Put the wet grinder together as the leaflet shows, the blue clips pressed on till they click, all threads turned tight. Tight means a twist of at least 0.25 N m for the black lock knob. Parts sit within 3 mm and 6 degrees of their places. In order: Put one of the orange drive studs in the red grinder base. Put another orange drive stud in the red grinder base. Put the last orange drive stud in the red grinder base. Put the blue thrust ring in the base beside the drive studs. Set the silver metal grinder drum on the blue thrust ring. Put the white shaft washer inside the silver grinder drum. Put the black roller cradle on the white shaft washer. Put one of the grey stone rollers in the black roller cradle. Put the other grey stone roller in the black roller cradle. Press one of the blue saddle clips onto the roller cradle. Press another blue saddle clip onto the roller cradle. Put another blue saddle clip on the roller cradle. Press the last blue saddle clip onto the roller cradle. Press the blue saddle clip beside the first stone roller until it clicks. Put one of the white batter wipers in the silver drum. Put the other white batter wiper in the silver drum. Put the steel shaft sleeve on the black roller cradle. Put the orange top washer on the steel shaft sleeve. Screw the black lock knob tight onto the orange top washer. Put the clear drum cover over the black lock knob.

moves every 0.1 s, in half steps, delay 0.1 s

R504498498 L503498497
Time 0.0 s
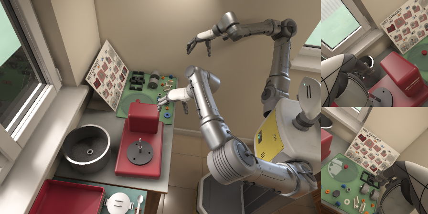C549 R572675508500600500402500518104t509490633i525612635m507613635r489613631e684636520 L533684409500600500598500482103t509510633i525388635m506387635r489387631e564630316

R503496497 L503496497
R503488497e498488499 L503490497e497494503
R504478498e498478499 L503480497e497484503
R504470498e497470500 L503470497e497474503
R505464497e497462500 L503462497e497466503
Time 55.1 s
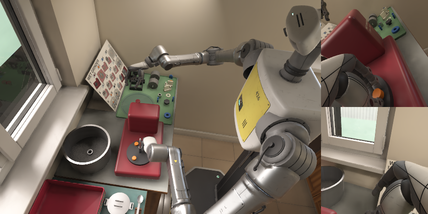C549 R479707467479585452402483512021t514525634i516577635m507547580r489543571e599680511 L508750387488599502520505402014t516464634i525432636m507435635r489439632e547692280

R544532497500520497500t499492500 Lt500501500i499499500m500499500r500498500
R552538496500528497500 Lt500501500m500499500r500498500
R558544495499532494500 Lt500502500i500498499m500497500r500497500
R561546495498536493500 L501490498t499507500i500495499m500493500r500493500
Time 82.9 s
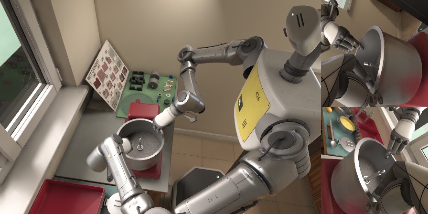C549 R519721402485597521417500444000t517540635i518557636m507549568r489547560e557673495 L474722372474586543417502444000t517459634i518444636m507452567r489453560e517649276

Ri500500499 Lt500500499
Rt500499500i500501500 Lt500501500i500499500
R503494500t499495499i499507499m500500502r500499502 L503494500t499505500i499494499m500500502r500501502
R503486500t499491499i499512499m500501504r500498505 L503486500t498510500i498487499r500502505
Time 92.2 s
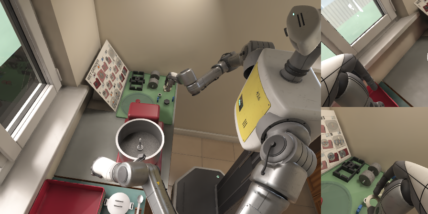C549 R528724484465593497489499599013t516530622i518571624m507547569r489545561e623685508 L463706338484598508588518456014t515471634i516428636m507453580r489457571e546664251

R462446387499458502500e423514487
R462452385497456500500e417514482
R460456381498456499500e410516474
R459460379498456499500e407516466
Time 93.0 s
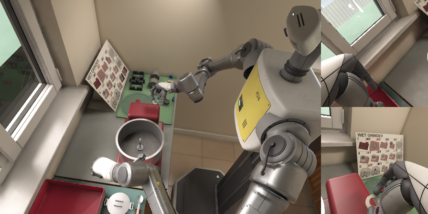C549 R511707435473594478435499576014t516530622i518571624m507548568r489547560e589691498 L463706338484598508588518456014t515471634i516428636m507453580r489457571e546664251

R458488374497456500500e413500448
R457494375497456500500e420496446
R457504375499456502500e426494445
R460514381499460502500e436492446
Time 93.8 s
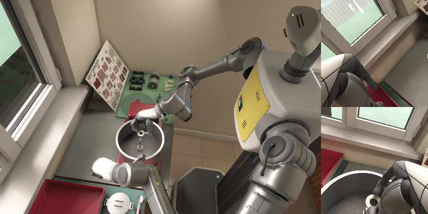C549 R496713388488594467405500533014t516530622i518571624m507548568r489547560e560691476 L463706337484598508588518456014t515471634i516428636m507453580r489457571e546664251

R501532498499498502500
hold
hold
hold
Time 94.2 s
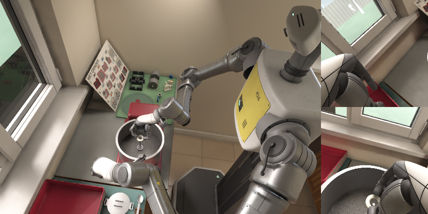C549 R496718388489594467405499531014t516530622i518571624m507548568r489547560e562693475 L463706338484598508588518456014t515471634i516428636m507453580r489457571e546664251

R502512501498500499500
R505526504497500497500
R505534504
R503536505
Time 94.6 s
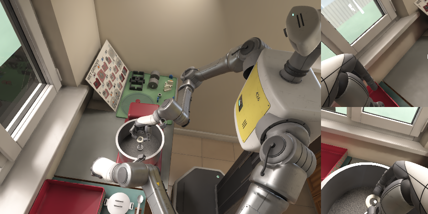C549 R496722388490593466405501531014t516530622i518571624m507548568r489547560e563694475 L463706337484598508588518456014t515471634i516428636m507453580r489457571e546664251

R502534501e510506503
R502536501e509504502 L502498501
R503536503e510506500
R503536503
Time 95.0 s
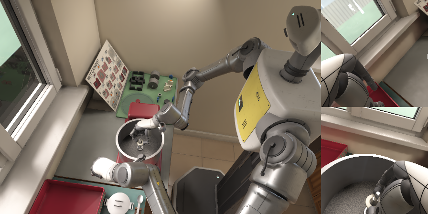C549 R496730388490593466405501531014t516530622i518571624m507548568r489547560e566695475 L463706337484598508588518456014t515471634i516428636m507453580r489457571e546664251

R502534501
R502534501
R502534501
R504532501
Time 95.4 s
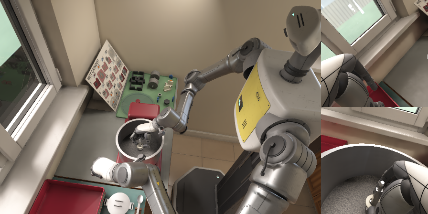C549 R496737388490593466405501531014t516530622i518571624m507548568r489547560e569697475 L463706337484598508588518456014t515471634i516428636m507453580r489457571e546664251

R504518501
hold
hold
R502500501t501505499i500495499
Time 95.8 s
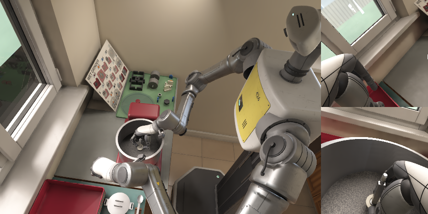C549 R496741388490593466405501531013t516530622i518571624m507548568r489547560e571699474 L463706337484598508588518456014t515471634i516428636m507453580r489457571e546664251

Rt500499500i500499500
Ri500501500
R502496501t500499500
R502484501t500498500i500502500e491492505
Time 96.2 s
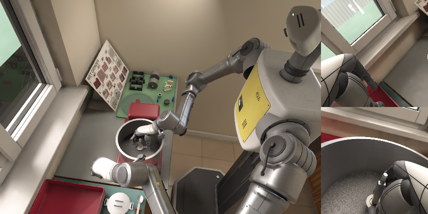C549 R496741388490593466405501531014t516529622i518572624m507548568r489547560e571699474 L463706337484598508588518456014t515471634i516428636m507453580r489457571e546664251

R502468501i500502500e485488506
R503446503t499495500i499505500m500499505r500498505e481486508
R504430501m500499506r500497507e475484506
R503426500m500501508r500497507e473482504
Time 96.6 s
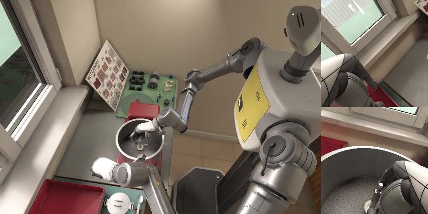C549 R496733388489593466405501531019t516526622i518576624m507547571r489545563e568697475 L463706337484598508588518456014t515471634i516428636m507453580r489457571e546664251

R500434500m500500507r500499506e473482501
R502460501m500500506
R503484503
Rr500500501
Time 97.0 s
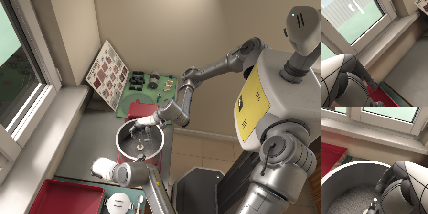C549 R496722388490593466405501531022t515524622i517577624m507547579r489544570e564694476 L463706337484598508588518456014t515471634i516428636m507453580r489457571e546664251

R502498501
hold
Re529530474
Re560560448
R503498500499500502500e573570428
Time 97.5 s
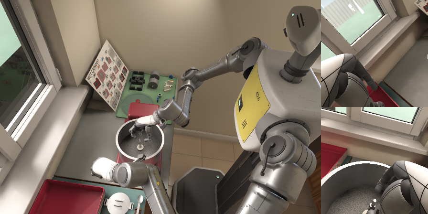C549 R496722388490593466405501531022t515524622i517577624m507547580r489544571e566696474 L463706338484598508588518456014t515471634i516428636m507453580r489457571e546664251

R503498500e574564418
Re571556408
Re569546402
Re562536401
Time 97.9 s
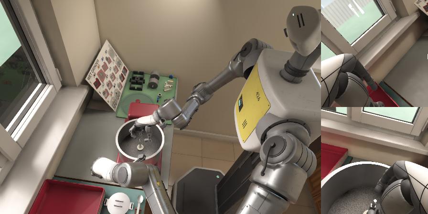C549 R496722388490593465405501530022t515524622i517577624m507547580r489544571e581709458 L463706337484598508588518456014t515471634i516428636m507453580r489457571e546664251

Re538520431
hold
hold
hold
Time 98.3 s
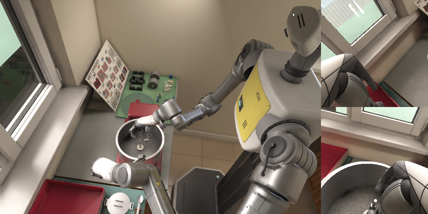C549 R496722388490593465405501531022t515524622i517577624m507547580r489544571e590714444 L463706337484598508588518456014t515471634i516428636m507453580r489457571e546664251

hold
hold
Rt499497504i500506505m499500507
Rt497486510i502518511m498507527
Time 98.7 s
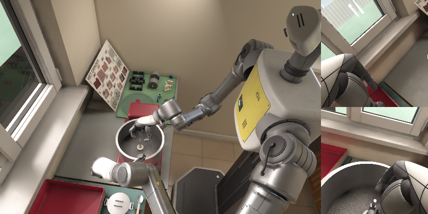C549 R496722388489593465405501531022t515524622i517577624m507547580r489544571e590714444 L463706338484598508588518456014t515471634i516428636m507453580r489457571e546664251

Rt495474511i506528511m499533548
Rt495472505i505526504m496558544
Rt497481500i506513499m501554524
Ri504505499m504533505
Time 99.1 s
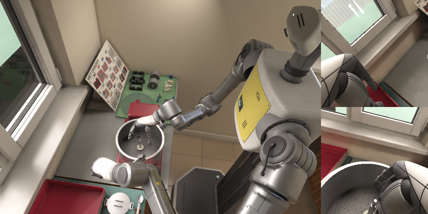C549 R496722388489593465405501531078t510499634i522608636m503579630r489544571e590714444 L463706337484598508588518456014t515471634i516428636m507453580r489457571e546664251

Rm503513500
Rt500499500
R502494507t501504501i500495501m500497500
R501478524t501508501i500492501m500492500e475488541
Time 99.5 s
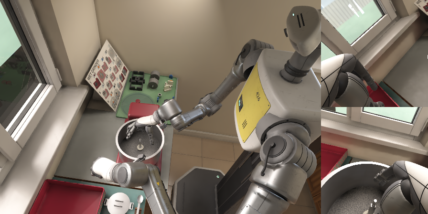C549 R496722388489593465405501531104t509490633i526613635m507613636r489544571e590714444 L463706337484598508588518456014t515471634i516428636m507453580r489457571e546664251

R498462544503498500500t502511500i500490500m500489499e457478573
R496448569506496499500t502510500i500490500m500489500e458474574
R494442587506496499500t502509500i500490500m500490500e469474567
R492442602506496499500t501509500i500490500m500490500
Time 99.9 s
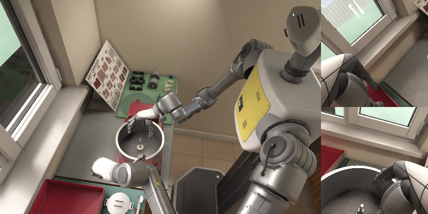C549 R495715396490594467405500530082t511502634i526600636m507601635r489544571e584711456 L463706337484598508588518456014t515471634i516428636m507453580r489457571e546664251

R491448613507494498500t502510500i500490500m500489500
R490458621510494498500t502510500i500490500m500489500
R489470625508494499500t502510500i500490500m500489500
R488482626508494499500t501508500i500495500m500495500e515462587
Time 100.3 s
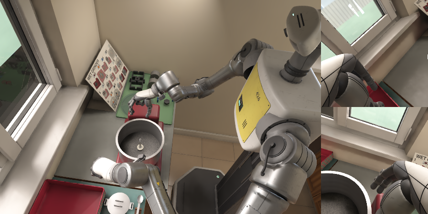C549 R493705419492595471403500526057t513514634i526587636m507587635r489544571e582705471 L463706337484598508588518456014t515471634i516428636m507453580r489457571e546664251

R489494628508494499500t500502500i500495500m500496500e523460586
R489502628508494499500t500502500
R491510626508494499500t500502500i500496500m500498500
R490518623508494499500t500499500i500500499
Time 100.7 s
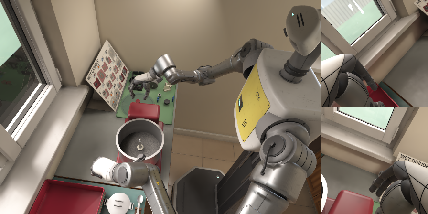C549 R490703446494597476402499521043t514520634i526580636m507580635r489544571e587697489 L463706338484598508588518456014t515471634i516428636m507453580r489457571e546664251

R490526623508496499500t500501500i500501500
R489532622508496499500i500501500
R490536621510494500500
R490542618510494500500
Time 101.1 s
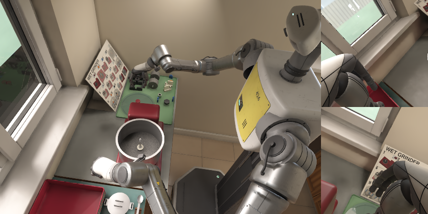C549 R487709472496598482401499517042t514521634i526579636m507579635r489544571e594690501 L463706338484598508588518456014t515471634i516428636m507453580r489457571e546664251

R491548616508496499500
R490550615508496499500
R489554612510494500500
R490558611510494500500
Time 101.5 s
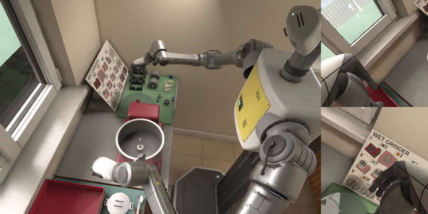C549 R485719497498599487401500513041t514522634i526579636m507579635r489544571e598684508 L463706338484598508588518456014t515471634i516428636m507453580r489457571e546664251

R490562608510494500500
R493566605510494500500
R492570602510494500500
R491574598508496499500
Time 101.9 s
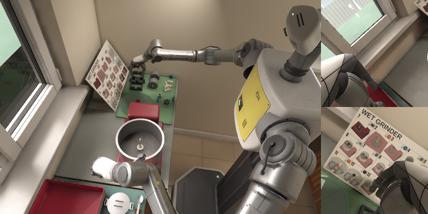C549 R482732520499600493400499508041t514522634i526579636m507579635r489544571e595680511 L463706338484598508588518456014t515471634i516428636m507453580r489457571e546664251

R491576591508496499500
R493578579508496499500
R495572560
R498562532506498499500
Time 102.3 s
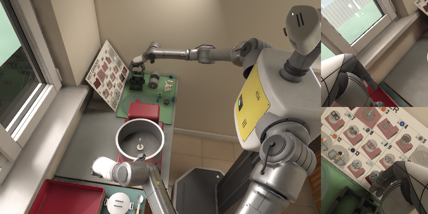C549 R480748540500600498400500504041t514522634i526579636m507579635r489544571e585677509 L463706338484598508588518456014t515471634i516428636m507453580r489457571e546664251

R498546509
R500524497
hold
hold
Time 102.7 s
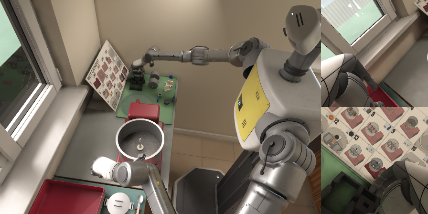C549 R480759545500600499400500503041t514522634i526579636m507579635r489544571e576678505 L463706338484598508588518456014t515471634i516428636m507453580r489457571e546664251

hold
hold
hold
R501496496
hold
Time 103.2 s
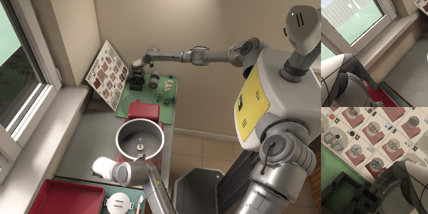C549 R480759545500600500400500503041t514522634i526579636m507579635r489544571e576678505 L463706338484598508588518456014t515471634i516428636m507453580r489457571e546664251

hold
R505510497
R505522497
R503526497
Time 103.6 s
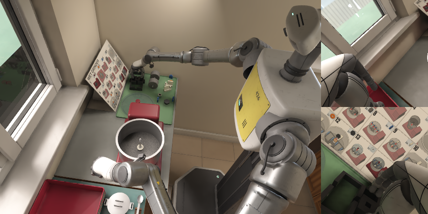C549 R480760545500600500400500503041t514522634i526579636m507579635r489544571e576678504 L463706338484598508588518456014t515471634i516428636m507453580r489457571e546664251

R503520497
R503512497
hold
hold
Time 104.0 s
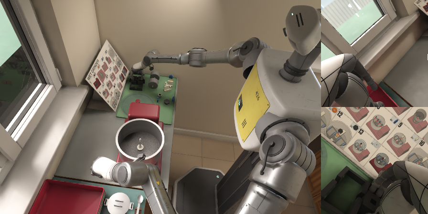C549 R480765545500600500400500503041t514522634i526579636m507579635r489544571e572679502 L463706338484598508588518456014t515471634i516428636m507453580r489457571e546664251

hold
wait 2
R504496498
hold
hold
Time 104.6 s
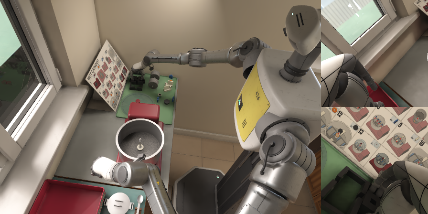C549 R480765545500600500400500503041t514522634i526579636m507579635r489544571e572679502 L463706338484598508588518456014t515471634i516428636m507453580r489457571e546664251

hold
Rt501503500i500496500m500497500
Rt501507500i500493500m500493500
Rt502510500i500493500m500490500
Rt501504500i500494500m500495500
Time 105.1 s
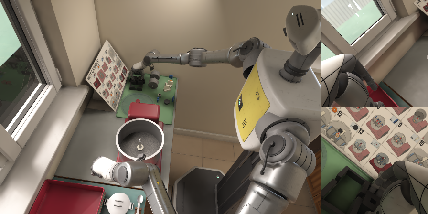C549 R480765545500600500400500503032t515527634i526574636m507574635r489544571e573679502 L463706338484598508588518456014t515471634i516428636m507453580r489457571e546664251

Rt500500499i500498500m500499500
Rt501512497i499494498m500495497r500500499
Rt502524493i498489497m500490496r500500497
Rt503531489i498485495m500486494
